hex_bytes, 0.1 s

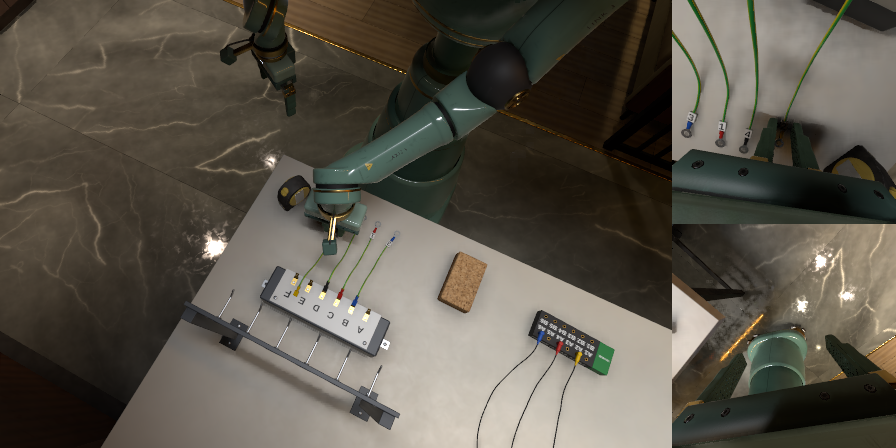R -109 728 594, 0 100 0, -53 0 85, 110. L 21 787 288, 1 100 0, -94 1 35, 20. Base. Camera 802, 3 93 35, 100 -3 0

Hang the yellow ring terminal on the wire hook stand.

800800800800800800000800800800800800800FF8800800800
